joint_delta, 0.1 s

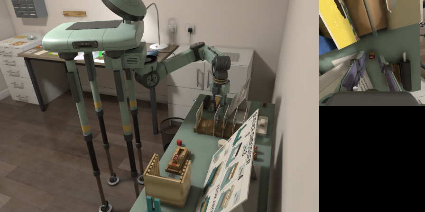R joints -37 101 76 117 -107 -96 45, 604 -172 56, -2 -3 -100, -79 61 0, 35. Torso joints 553. Base. Camera 405 -1345 760, -8 86 -50, 100 5 -6

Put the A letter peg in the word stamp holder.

R499491512507513508493500 B500500500
